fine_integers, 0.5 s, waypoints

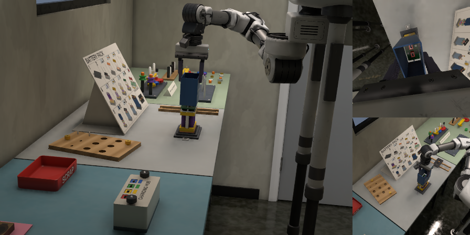R 551 -29 203, 0 0 -100, 100 0 0, 58. Base. Camera 381 1662 548, 12 -95 -28, -99 -14 4
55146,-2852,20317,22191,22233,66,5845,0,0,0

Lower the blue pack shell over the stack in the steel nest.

55172,-2819,10946,22239,22285,101,5355,-17,10,0
